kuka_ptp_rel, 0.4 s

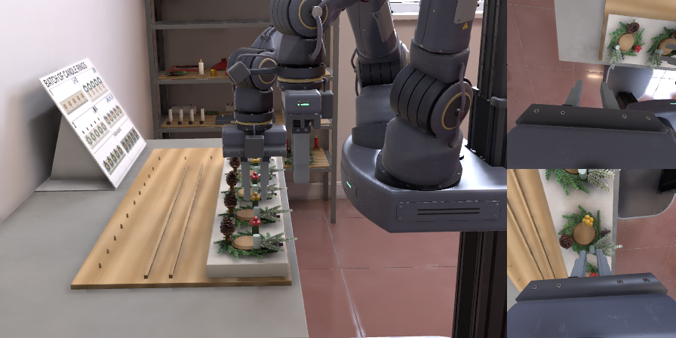R joints -70 70 -31 73 20 60 132, 372 218 97, 0 0 -100, -100 1 0, 19. L joints 33 -1 2 112 -20 60 -22, 307 419 199, 0 0 -100, 0 -100 0, 34. Torso joints 452. Base. Camera 373 1280 459, 0 -96 -29, -100 0 -2

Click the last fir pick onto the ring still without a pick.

R: PTP_REL {A1 -0.87, A2 -9.64, A3 3.42, A4 5.32, A5 -6.75, A6 2.51, A7 -18.20}
R: GRIP(59.5)
